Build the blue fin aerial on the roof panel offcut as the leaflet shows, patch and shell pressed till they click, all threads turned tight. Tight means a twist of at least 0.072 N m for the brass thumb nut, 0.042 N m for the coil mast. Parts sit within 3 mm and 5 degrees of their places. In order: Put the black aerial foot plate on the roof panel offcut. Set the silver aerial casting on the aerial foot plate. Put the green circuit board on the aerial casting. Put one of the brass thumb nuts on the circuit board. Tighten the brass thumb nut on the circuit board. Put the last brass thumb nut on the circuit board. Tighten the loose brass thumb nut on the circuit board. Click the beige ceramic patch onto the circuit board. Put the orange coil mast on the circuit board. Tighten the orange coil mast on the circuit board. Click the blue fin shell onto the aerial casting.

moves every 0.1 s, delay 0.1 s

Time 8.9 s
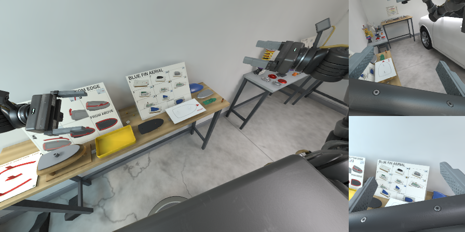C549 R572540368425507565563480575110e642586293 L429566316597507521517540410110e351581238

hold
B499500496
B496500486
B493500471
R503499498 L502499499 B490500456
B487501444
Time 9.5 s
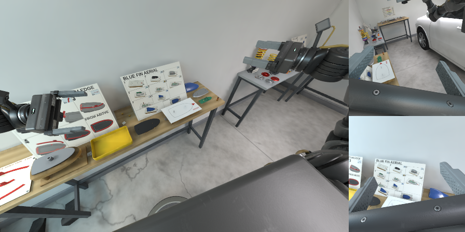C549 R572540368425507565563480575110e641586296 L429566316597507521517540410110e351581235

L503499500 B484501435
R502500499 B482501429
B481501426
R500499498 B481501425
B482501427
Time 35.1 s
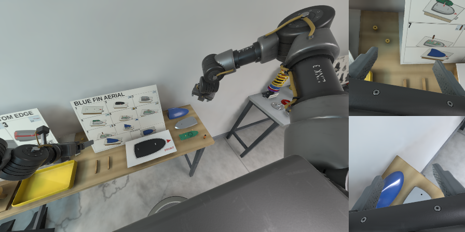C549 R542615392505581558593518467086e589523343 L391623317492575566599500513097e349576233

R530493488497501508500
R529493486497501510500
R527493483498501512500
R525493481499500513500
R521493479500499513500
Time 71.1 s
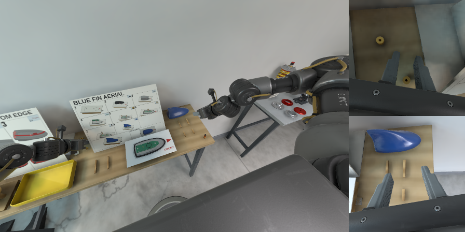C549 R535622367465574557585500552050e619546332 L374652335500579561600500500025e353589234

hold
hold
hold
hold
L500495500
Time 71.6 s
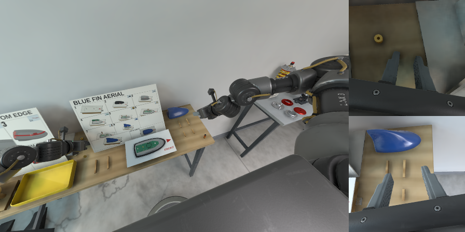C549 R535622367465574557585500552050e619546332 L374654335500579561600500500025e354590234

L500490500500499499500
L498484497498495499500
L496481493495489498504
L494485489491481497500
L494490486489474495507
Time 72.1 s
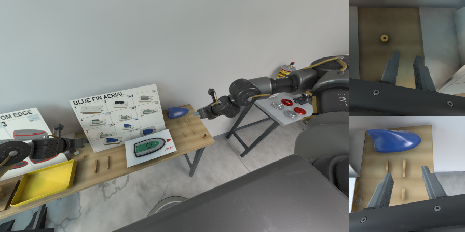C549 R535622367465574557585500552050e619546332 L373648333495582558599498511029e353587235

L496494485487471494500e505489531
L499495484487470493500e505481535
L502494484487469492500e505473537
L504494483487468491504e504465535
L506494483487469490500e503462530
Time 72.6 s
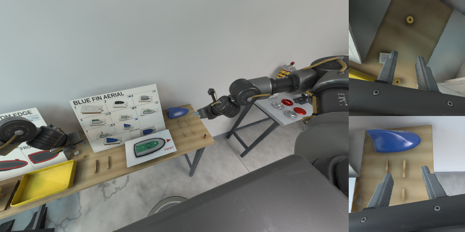C549 R535622367465574557585500552050e619546332 L372645325483593532580494560036e355579249

L507495483488469489500e503464523
L508497483489469488500e503470517
L509499484490470488500e503476513
L509502486492474489500e502481509
L508502489493479491500e501486504
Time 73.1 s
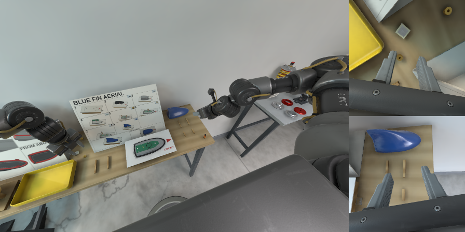C549 R535622367465574557585500552050e619546332 L376643317493600506536497593036e356563260

L506502493495486494500e501489503
L504502496497491496500e501494503
hold
hold
L500500499500500500500
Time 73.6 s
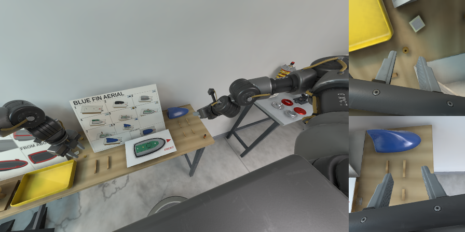C549 R535622367465574557585500552050e619546332 L378644314500600500517500599036e356558262

hold
hold
L501504500
L502508499500500500495e501500502
L502515499e502499504
L502519499e502500503
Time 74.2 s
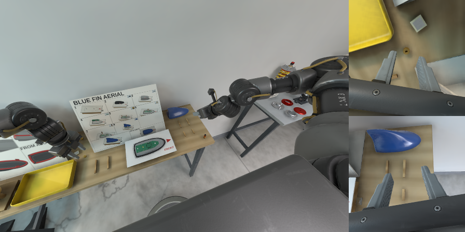C549 R535622367465574557585500552050e619546332 L379646314500600500517500599034e357559262

L501520499e502504502
L500517499
L500512499
L500509500
hold
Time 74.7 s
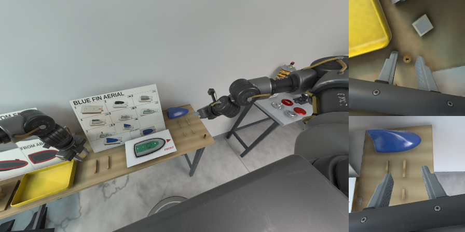C549 R535622367465574557585500552050e619546332 L379655314500600500517500599031e358561263

L500502500
L501500500
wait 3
L500500500500500500478
hold
hold
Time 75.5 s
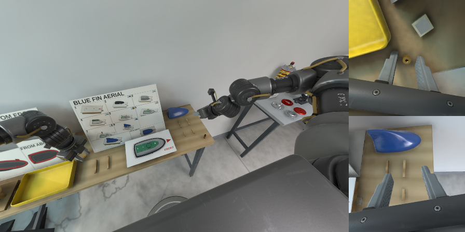C549 R535622367465574557585500552050e619546332 L379656314500600500517500599026e358562264

hold
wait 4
L500495500
L501489500500499500500
L509482500500494500500e500488502
L520479500500488500500e503482507
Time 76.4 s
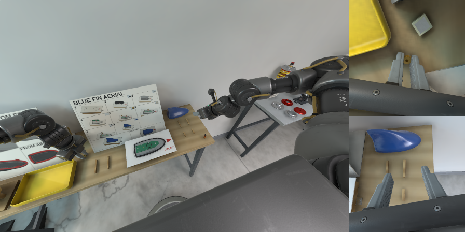C549 R535622367465574557585500552050e619546332 L380653314500600500516500599013e358559264

L536481501500479500500e509482517
L549486502500472500500e515486524
L555490504500469500500e521487529
Re500500500 L556490505500469499500e525488532
L556491506500469499500e529487533
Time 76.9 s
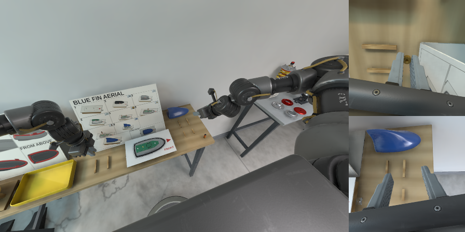C549 R535622367465574557585500552050e619546332 L402645315500600500473500596013e366551276

L555492505499468499500e533489533
L555492506499468500500e535493533
L556493506500469500500e539492532
L557495506500469500500e542493531
L554497505500469499500e540499526
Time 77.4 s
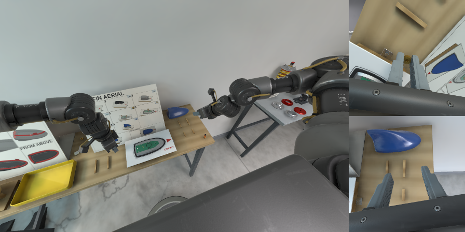C549 R535622367465574557585500552050e619546332 L431641318500600500426500567013e385547293

L548499505500473499500
L540500504501477500500
L527502503500484500500
L518502501500490500500
L507501500500495500500
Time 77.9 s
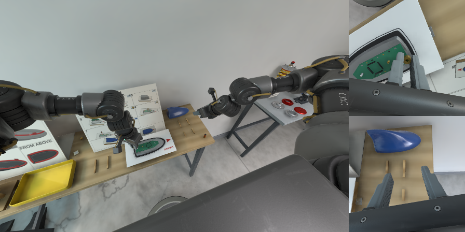C549 R535621367465574557585500552050e619545332 L451640320500600500405500533013e400548301

L502500500
hold
hold
L500501500
L500503500
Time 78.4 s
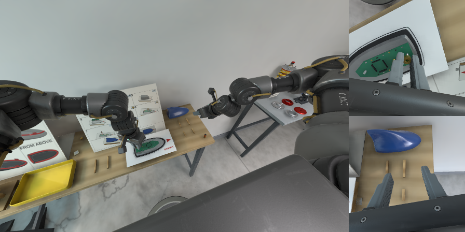C549 R535621367465574557585500552050e619545332 L453641321500600500405500530013e400549301

L500504500
L499504500
L499505500
L500505500
L500504500
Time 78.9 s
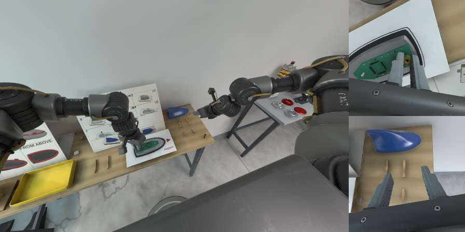C549 R535621367465574557585500552050e619545332 L452643321500600500405500530013e400550301

L500500500
hold
hold
hold
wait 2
L500500500500504500500
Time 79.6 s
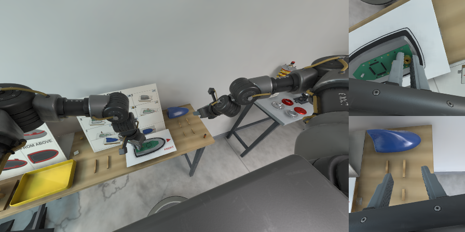C549 R535621367465574557585500552050e619545332 L452643321500600500405500530013e400550301

L500500500500523500500
L500500500500544500500
L500500499500555500500
L500500499500557500500e503490501
L500500499500558500500
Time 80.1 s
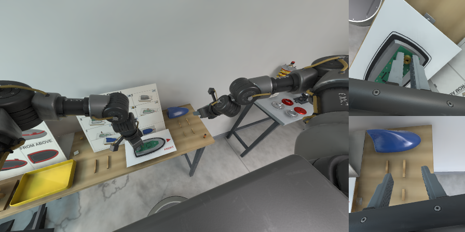C549 R535621367465574557585500552050e619545332 L453643321500600500440500580013e401549302

L500500499500557500500e504489501
L500500500500557500500
L500500500500558500500e505487501
L500500500500558500500
L499500500500558500500
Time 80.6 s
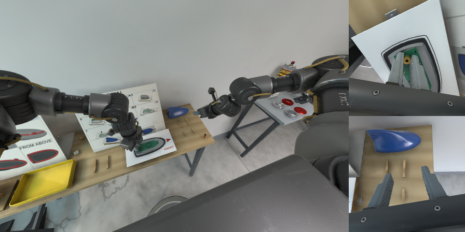C549 R535621367465574557585500552050e619545332 L453643320500600500538500592012e403543302

L499500500500557500500e506489501
L499500500500558501500
L499500500500557501500
L499500500500558500500e508489501
L499500500500558500500
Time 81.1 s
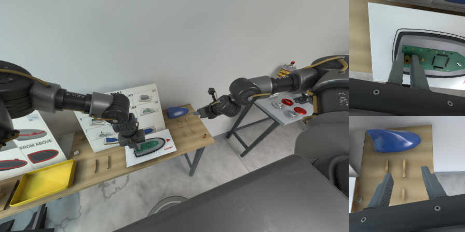C549 R535621367465574557585500552050e619545332 L452643320500600499599501515012e406538303

L499500501500558500500
L499500501500557500500e508488500
L499500501500558500500e505494500
L499500501500558500500e501499500
L499500501500557500500
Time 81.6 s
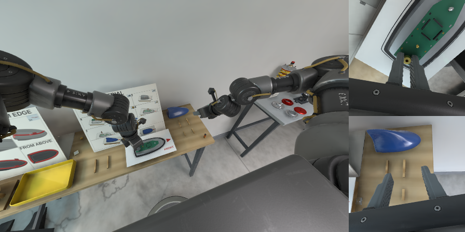C549 R535621367465574557585500552050e619545332 L452643320500600500563500422012e410532303

L500500501500557500500e499501500
L500500501500558501500
L500500501500558500500e499502500
L500500501500558500500e498502500
L500500501500558500500
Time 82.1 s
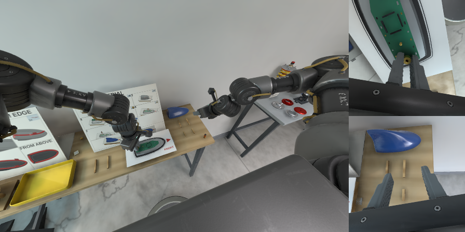C549 R535621367465574557585500552050e619545332 L452643321500600500456500410012e410533303

L500500501500554500500
L500500501500535500500
hold
hold
hold
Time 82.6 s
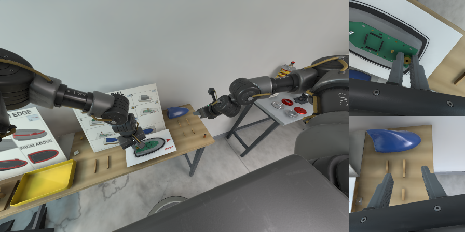C549 R535621367465574557585500552050e619546332 L452643321500600500417500444012e411531303

L500500500500500500508
hold
hold
hold
L500500500500487500500
L500500500500465500500
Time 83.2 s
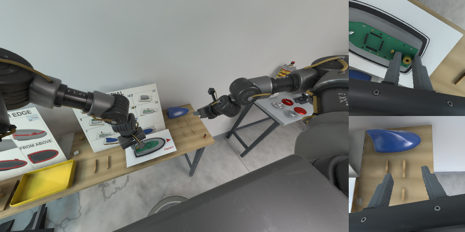C549 R535621367465574557585500552050e619545332 L452643321500600500418500443020e411531303

L499500500500448500500
L499500499501443500500e492508499
L499500499501441500500
L500500499500440500500
L501500500500441500500
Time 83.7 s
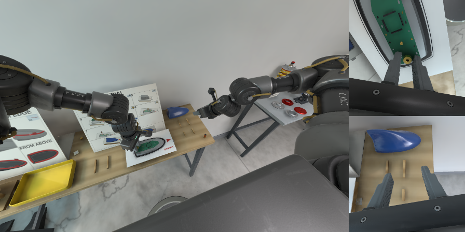C549 R535621367465574557585500552050e619545332 L452643320500600500487500401020e408535303

L500500500500441500500
L500501499500442500500e496509500
L500500499500441500500
L501500499501441500500
L500500500501441500500
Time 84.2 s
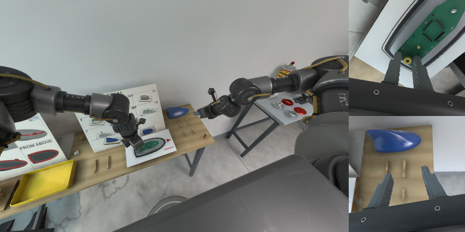C549 R535622367465574557585500552050e619546332 L452644320500600499580500440020e405541302

L500500500500441500500
L500500500500441500500e495509499
L501500499500441500500
L501500500500441500500
L501500500500442500500
